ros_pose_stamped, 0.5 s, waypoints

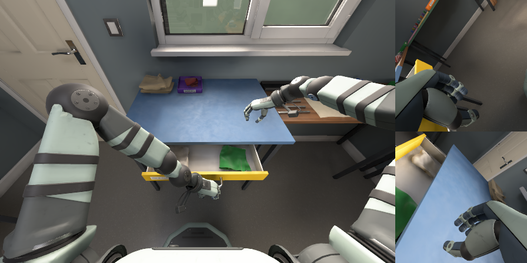R 561 -247 919, 1 5 -100, 34 94 5, 28, tips 13 19 105, 18 60 105, 3 59 106, -11 60 102. L 285 -43 751, 0 0 -100, 0 100 0, 29, tips 13 -19 104, 18 -60 105, 3 -60 105, -10 -61 102. Base. Head 0 49. Camera 132 -2 1327, 66 0 -75, 0 -100 0
right_pose: {position: {x: 0.5607, y: -0.2466, z: 0.9191}, orientation: {x: 0.175, y: 0.984, z: 0.025, w: 0.000}}
right_gripper: {position: 0.0280}
right_thumb: {thumb_x: 0.0128, thumb_y: 0.0190, thumb_z: 0.1048}
right_index: {index_x: 0.0179, index_y: 0.0599, index_z: 0.1052}
right_middle: {middle_x: 0.0035, middle_y: 0.0594, middle_z: 0.1056}
right_ring: {ring_x: -0.0106, ring_y: 0.0601, ring_z: 0.1020}
left_pose: {position: {x: 0.2851, y: -0.0431, z: 0.7515}, orientation: {x: -0.001, y: -1.000, z: -0.001, w: 0.001}}
left_gripper: {position: 0.0287}
left_thumb: {thumb_x: 0.0130, thumb_y: -0.0185, thumb_z: 0.1044}
left_index: {index_x: 0.0176, index_y: -0.0599, index_z: 0.1049}
left_middle: {middle_x: 0.0034, middle_y: -0.0596, middle_z: 0.1053}
left_ring: {ring_x: -0.0098, ring_y: -0.0615, ring_z: 0.1024}
base: {forward: 0.0000, left: 0.0000, turn_left: 0.000}
head: {pan: 0.001, tilt: 0.849}

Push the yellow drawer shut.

right_pose: {position: {x: 0.5608, y: -0.2466, z: 0.9190}, orientation: {x: 0.175, y: 0.984, z: 0.025, w: 0.000}}
right_thumb: {thumb_x: 0.0126, thumb_y: 0.0186, thumb_z: 0.1048}
right_index: {index_x: 0.0179, index_y: 0.0597, index_z: 0.1054}
right_middle: {middle_x: 0.0035, middle_y: 0.0596, middle_z: 0.1056}
right_ring: {ring_x: -0.0107, ring_y: 0.0601, ring_z: 0.1020}
left_pose: {position: {x: 0.3294, y: -0.0335, z: 0.7518}, orientation: {x: 0.003, y: -1.000, z: -0.001, w: 0.000}}
left_gripper: {position: 0.0289}
left_thumb: {thumb_x: 0.0130, thumb_y: -0.0187, thumb_z: 0.1044}
left_index: {index_x: 0.0175, index_y: -0.0607, index_z: 0.1050}
left_middle: {middle_x: 0.0032, middle_y: -0.0591, middle_z: 0.1049}
left_ring: {ring_x: -0.0119, ring_y: -0.0579, ring_z: 0.1018}
base: {forward: 0.0000, left: 0.0001, turn_left: 0.000}
